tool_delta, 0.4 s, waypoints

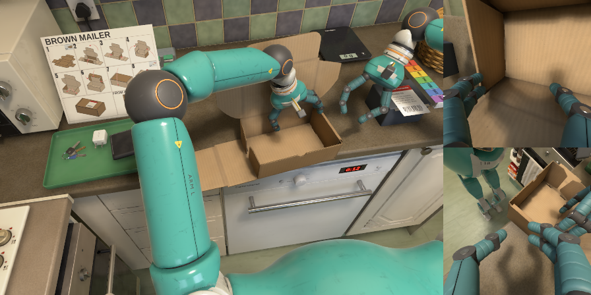R 313 554 535, -48 79 -38, -81 -25 52, 33, tips 0 -25 146, 12 25 147, -12 25 147. L 179 599 569, 36 92 17, -89 39 -22, 105, tips 0 62 146, 12 -61 147, -12 -60 147. Base. Camera 1617, -4 79 62, 100 5 0

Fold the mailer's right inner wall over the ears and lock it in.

R484502515484516527500t500500500i500500500m500500500 L501510511494501501485t500500499i500529502m500510501 B500500500
